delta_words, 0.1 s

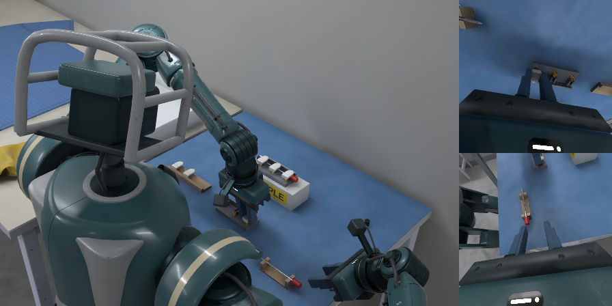R 195 845 767, -51 67 54, 72 -1 69, 34. L 56 870 968, 12 98 12, -69 0 72, 17. Base. Camera 903, 1 58 81, 100 -2 0

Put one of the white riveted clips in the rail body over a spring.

R right 0 L right 0 tipaway 0 close 17
